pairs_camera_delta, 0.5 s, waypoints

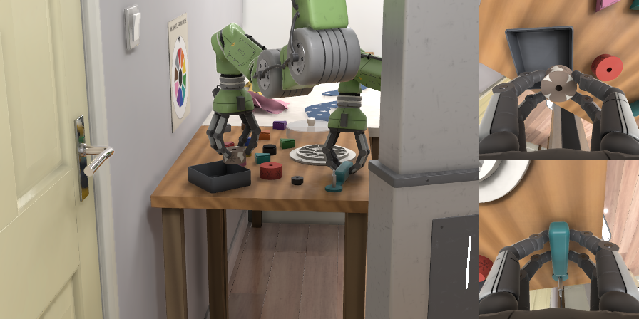R 260 21 1971, -5 100 8, 94 8 -33, 20, tips 19 -18 146, 18 19 146, -18 19 145, -18 -18 145. L -13 -24 1902, 3 96 27, 88 -15 44, 35, tips 19 24 146, 18 -27 146, -18 -26 146, -18 26 146. Base. Camera 591, -2 -96 -28

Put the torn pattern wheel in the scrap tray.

R: position x=+0 y=-1 z=+0 rotation rx=-0.1 ry=+0.0 rz=+0.0 grip=-15 thumb thumb_x=+0 thumb_y=+33 thumb_z=-18 index index_x=+0 index_y=-46 index_z=-28 middle middle_x=+0 middle_y=-47 middle_z=-34 ring ring_x=+0 ring_y=+46 ring_z=-33 | L: position x=-37 y=-1 z=+9 rotation rx=+0.3 ry=-3.7 rz=-0.5 grip=-15 thumb thumb_x=+0 thumb_y=-7 thumb_z=-2 index index_x=+0 index_y=+12 index_z=-3 middle middle_x=+0 middle_y=+11 middle_z=-3 ring ring_x=+0 ring_y=-12 ring_z=-3 | base forward=+0 left=+0 turn_left=+0.0
